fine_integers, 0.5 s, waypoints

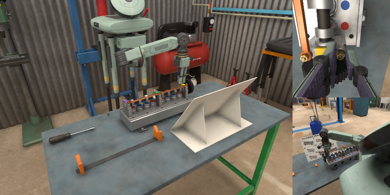R 687 73 176, 0 0 -100, -100 0 0, 15. Base. Camera 1553 -669 652, -77 44 -47, 51 86 -3
68716,7265,17551,-22148,22250,-55,1457,0,0,0

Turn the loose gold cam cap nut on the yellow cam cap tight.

68730,7259,17544,-22151,22247,-50,661,-2,3,0
